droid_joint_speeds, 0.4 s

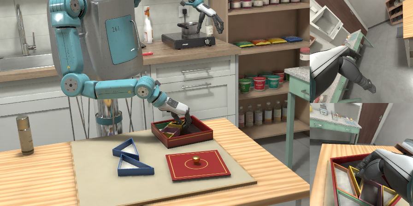R joints 6 12 -15 93 26 -52 17, 455 -132 51, 1 40 -91, 100 4 2, 0, tips 15 39 124, 25 51 126, 7 51 126. L joints 61 110 -68 129 76 -46 30, 335 447 323, 0 0 -100, -100 0 0, 96, tips 15 12 123, 21 -106 124, 4 -106 125. Torso joints 541. Base. Camera 1122 -1495 641, -48 82 -31, 87 48 -6

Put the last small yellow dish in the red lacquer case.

[-0.04, 0.01, 0.00, -0.03, 0.02, 0.07, -0.03, 1.00, 0.000, 0.000, 0.000, 0.000, 0.000, 0.000, 0.000, 0.000, 0.000, 0.00, 0.00, 0.00, 0.00, 0.00, 0.00, 0.00, 0.00, 0.000, 0.000, 0.000, 0.000, 0.000, 0.000, 0.000, 0.000, 0.000, 0.000, 0.000, 0.000, 0.000]
